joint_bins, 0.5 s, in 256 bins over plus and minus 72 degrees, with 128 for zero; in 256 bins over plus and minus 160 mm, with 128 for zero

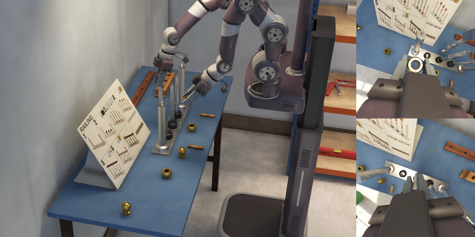R joints -30 39 19 73 0 33 0, 527 86 243, 23 14 -96, 50 -86 0, 19. L joints 10 -5 37 142 0 -34 0, 365 243 270, 64 11 -76, 17 -99 0, 43. Torso joints 789. Base. Camera -27 2129 1415, 19 -82 -54, -97 -23 1

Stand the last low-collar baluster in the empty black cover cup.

113 131 129 126 127 126 130 1 128 128 128 128 128 128 128 89 128 128 128 128
